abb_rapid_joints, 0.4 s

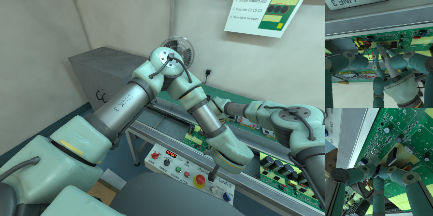R joints 89 2 -128 57 -99 105 -160, 512 -98 89, -34 -36 -87, 94 -15 -30, 5, tips 0 -14 146, 3 6 144, -10 6 145. L joints 103 -7 -118 115 -147 83 -148, 432 -78 176, 51 -17 -84, -14 95 -27, 36, tips 0 26 133, 22 -13 133, -22 -13 133. Torso joints 355. Base. Head 22 42. Camera 104 74 669, 68 26 -68, 38 -93 3
T_ROB_R: MoveAbsJ [89.2,2.4,-127.6,57.0,-99.3,105.2,-160.0], vmax, fine, tool0;
T_ROB_R: g_MoveTo 5.4;
T_ROB_R: Set_thumb [0.0,-13.8,145.7];
T_ROB_R: Set_index [3.2,5.5,144.4];
T_ROB_R: Set_middle [-10.4,5.7,144.9];
T_ROB_L: MoveAbsJ [103.4,-6.5,-118.0,115.5,-147.1,82.5,-148.0], vmax, fine, tool0;
T_ROB_L: g_MoveTo 35.8;
T_ROB_L: Set_thumb [0.0,26.1,132.7];
T_ROB_L: Set_index [22.2,-13.1,132.9];
T_ROB_L: Set_middle [-22.1,-13.4,132.6];
Set_torso [355.0];
Set_base [0.0,0.0,0.0];
Set_head [22.1,42.1];

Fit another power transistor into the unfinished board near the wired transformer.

T_ROB_R: MoveAbsJ [91.7,3.2,-127.4,59.5,-98.9,106.4,-159.7], vmax, fine, tool0;
T_ROB_R: g_MoveTo 4.9;
T_ROB_R: Set_thumb [0.0,-12.9,145.2];
T_ROB_R: Set_index [4.4,5.7,144.5];
T_ROB_R: Set_middle [-9.4,5.2,144.4];
T_ROB_L: MoveAbsJ [103.4,-6.5,-118.0,115.6,-147.1,82.6,-147.9], vmax, fine, tool0;
T_ROB_L: g_MoveTo 35.7;
T_ROB_L: Set_thumb [0.0,26.3,132.8];
T_ROB_L: Set_index [22.1,-13.2,133.0];
T_ROB_L: Set_middle [-21.9,-13.4,132.7];
Set_base [-0.2,-0.1,0.0];
Set_head [22.0,42.1];
